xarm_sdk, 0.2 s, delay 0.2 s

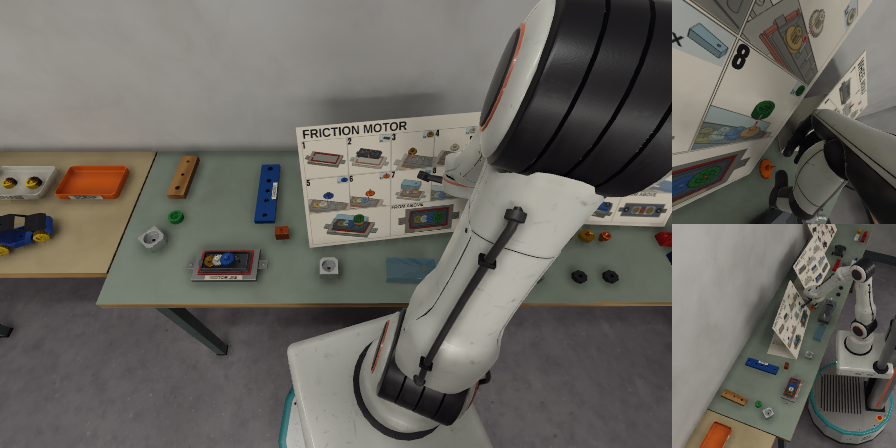R 349 -370 832, -26 -22 -94, 51 -86 6, 14, tips 24 42 155, 25 91 156, 9 62 105, -14 57 94, -31 55 85. Camera 8 136 1523, 53 -15 -83, -28 -96 0
arm.set_servo_cartesian([348.6, -369.6, 831.6, 176.5, 19.7, 29.6])
arm.set_gripper_position(84)
arm.move_thumb(23.8, 41.7, 155.0)
arm.move_index(24.7, 91.5, 156.2)
arm.move_middle(9.0, 61.5, 105.3)
arm.move_ring(-14.0, 57.1, 93.7)
arm.move_little(-30.6, 55.1, 84.8)

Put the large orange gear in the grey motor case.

arm.set_servo_cartesian([347.2, -375.6, 821.2, 178.5, 18.2, 32.3])
arm.move_thumb(23.9, 41.0, 155.0)
arm.move_index(24.6, 91.3, 156.1)
arm.move_middle(9.0, 61.6, 105.4)
arm.move_ring(-14.0, 57.2, 93.9)
arm.move_little(-30.3, 55.1, 84.8)
